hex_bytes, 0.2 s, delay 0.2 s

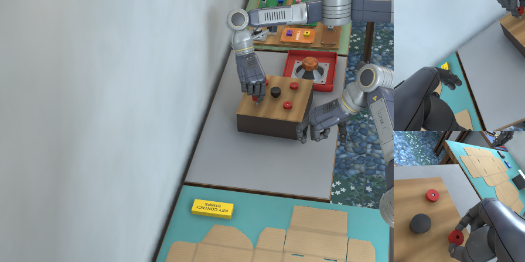R 66 1176 1425, -2 100 1, 30 1 -95, 12, tips 14 28 124, 15 65 125, 7 45 62, -10 43 56, -22 42 51. L 219 1097 1136, 0 100 0, 99 0 -17, 84, tips 15 3 125, 24 -96 125, 7 -96 125, -10 -40 66, -21 -39 59. Base. Camera 1288, -7 67 74, 100 10 0

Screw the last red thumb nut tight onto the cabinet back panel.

80B804816800800800FFF800800800800800800800800800800800800800800800800800800800800800205800800800800800800800800800800800800800800800800800800
